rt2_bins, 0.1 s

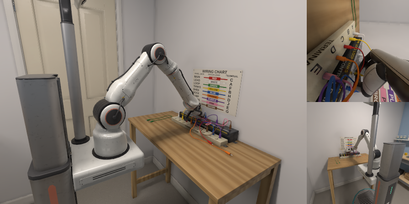R 821 150 88, 83 -12 -55, 17 98 4, 0, tips 22 52 154, 26 78 157, 9 64 89, -14 61 80, -32 60 72. Base. Camera -81 -642 472, 48 84 -24, 87 -50 1

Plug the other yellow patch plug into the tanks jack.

0 128 128 129 127 129 128 254 128 127 128 128 129 128 128 128 129 128 127 129 128 128 129 128 128 128
